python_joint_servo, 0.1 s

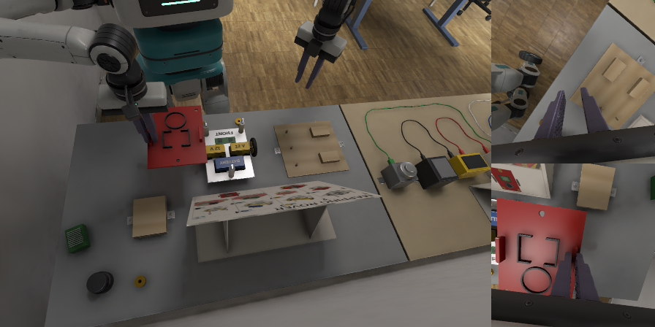R joints 107 44 -98 113 -77 89 -100, 409 -172 186, 1 -1 -100, -20 -98 1, 8. L joints 109 78 -97 127 100 -97 -9, 340 330 184, 0 0 -100, 85 53 0, 29. Torso joints 352. Base. Camera 813 -123 736, -40 25 -88, 37 93 10
right.servo_j([1.873, 0.762, -1.710, 1.968, -1.351, 1.560, -1.751])
right.gripper.move(0.008)
left.servo_j([1.911, 1.366, -1.698, 2.209, 1.748, -1.693, -0.157])
left.gripper.move(0.029)
torso.move(0.352)
base.move(0.000, 0.000, 0.000)

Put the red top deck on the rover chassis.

right.servo_j([1.855, 0.598, -1.704, 1.903, -1.340, 1.521, -1.657])
right.gripper.move(0.000)
left.servo_j([1.909, 1.367, -1.699, 2.210, 1.746, -1.690, -0.157])
torso.move(0.353)
